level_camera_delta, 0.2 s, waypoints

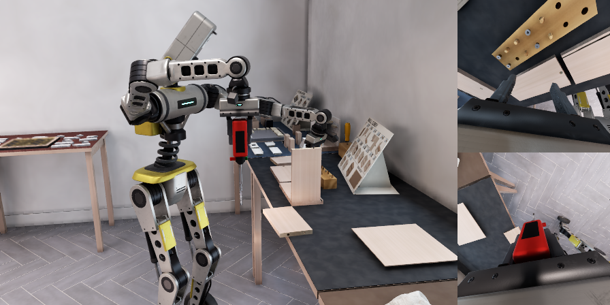R 24 265 1154, 0 100 0, -100 0 -1, 42. L 366 515 1845, -23 95 24, -69 2 -73, 70. Base. Camera 1432, -1 25 97, 100 3 0

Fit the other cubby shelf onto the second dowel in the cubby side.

R500498500500499500490 L499476492491509491500 B500500500
